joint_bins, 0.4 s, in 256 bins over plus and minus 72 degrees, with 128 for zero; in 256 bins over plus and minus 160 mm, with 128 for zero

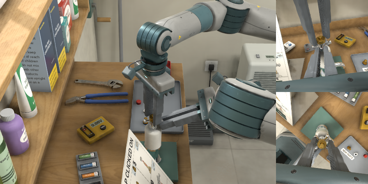R joints 103 1 -87 62 -80 99 -161, 677 62 1046, 0 0 -100, 69 -73 0, 33. L joints 113 11 -120 127 42 -98 132, 645 56 1018, 89 16 -42, 18 -98 0, 10. Torso joints 641. Base. Camera 554 852 1775, 16 -76 -62, -98 -20 -1

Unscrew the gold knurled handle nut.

129 128 125 128 130 126 189 67 128 128 128 128 128 128 128 0 128 128 128 128
